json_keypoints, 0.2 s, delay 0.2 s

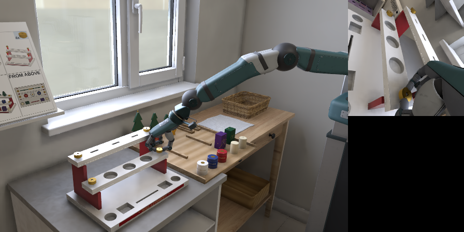R 607 -538 902, -4 -6 -100, 76 -65 1, 9, tips 16 31 106, 17 65 108, 7 45 62. Base. Camera 1351 195 1439, -70 -63 -35, -68 74 3
{"arm": {"points": [611.8, -531.8, 1022.2, 596.2, -529.0, 902.4, 618.3, -547.8, 902.6], "thumb": [15.9, 31.1, 106.3], "index": [17.3, 65.4, 107.6], "middle": [6.6, 45.0, 62.5]}, "base": [0.0, 0.0, 0.000]}

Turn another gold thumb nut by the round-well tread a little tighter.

{"arm": {"points": [611.9, -531.4, 1021.2, 595.1, -527.8, 901.4, 619.5, -548.5, 901.6], "thumb": [15.7, 28.1, 106.4], "index": [20.5, 68.3, 107.7], "middle": [6.5, 45.1, 63.0]}}
